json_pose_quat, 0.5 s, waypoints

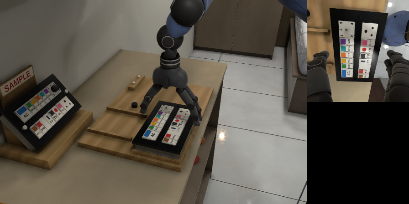R 694 26 106, -2 0 -100, -99 16 2, 152, tips 0 -95 175, 15 93 176, -15 93 176. Base. Camera 587 876 697, 16 -83 -54, -98 -18 -1
{"arm": {"position": [0.694, 0.026, 0.106], "rotation": [0.007, 0.647, -0.763, -0.008], "gripper": 0.152, "thumb": [0.000, -0.095, 0.175], "index": [0.015, 0.093, 0.176], "middle": [-0.015, 0.093, 0.176]}, "base": [0.000, 0.000, 0.000]}

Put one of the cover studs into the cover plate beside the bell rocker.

{"arm": {"position": [0.695, 0.026, 0.120], "rotation": [0.008, 0.647, -0.763, -0.008], "thumb": [0.000, -0.096, 0.175]}}
